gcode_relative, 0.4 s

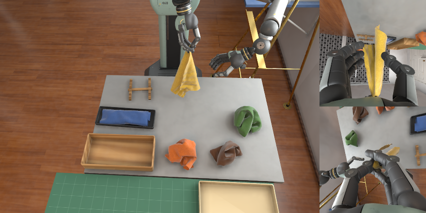R 618 76 1151, 38 24 -89, -8 -95 -29, 0, tips 0 2 142, 23 -7 143, 0 14 150, -23 -8 143. L 571 212 959, 11 -81 -58, 99 13 1, 39, tips 0 29 145, 23 -28 146, 0 -27 147, -23 -28 147. Base. Camera 1381 -3 1870, -54 -5 -84, -4 100 -4

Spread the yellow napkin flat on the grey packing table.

T1 G91 G1 X15.3 Y-19.6 Z0.8 A1.0 B0.6 C-2.2 S0.0
T2 G91 G1 X-3.4 Y-44.4 Z-0.3 A-2.4 B-0.1 C3.5 S38.9
